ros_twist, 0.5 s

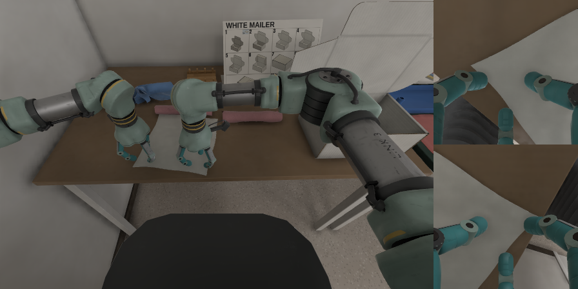R 454 59 43, 0 -1 -100, -99 13 0, 45, tips 0 -31 147, 26 15 147, -27 16 146. L 475 241 41, 0 0 -100, 99 -13 0, 46, tips 0 31 147, 27 -15 147, -27 -15 146. Base. Head 0 50. Camera 103 2 538, 64 0 -77, 0 -100 0

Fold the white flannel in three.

right_twist: {linear: {x: -0.002, y: 0.007, z: -0.009}, angular: {x: 0.00, y: 0.00, z: 0.00}}
right_gripper: {position: 0.046}
right_thumb: {thumb_x: 0.000, thumb_y: 0.000, thumb_z: 0.000}
right_index: {index_x: 0.000, index_y: 0.000, index_z: 0.000}
right_middle: {middle_x: 0.000, middle_y: 0.000, middle_z: 0.000}
left_twist: {linear: {x: 0.000, y: 0.000, z: -0.006}, angular: {x: 0.00, y: 0.00, z: 0.00}}
left_gripper: {position: 0.046}
left_thumb: {thumb_x: 0.000, thumb_y: 0.000, thumb_z: 0.000}
left_index: {index_x: 0.000, index_y: 0.000, index_z: 0.000}
left_middle: {middle_x: 0.000, middle_y: 0.000, middle_z: 0.000}
cmd_vel: {linear: {x: 0.000, y: 0.000}, angular: {z: 0.000}}
head: {pan: 0.00, tilt: 0.00}
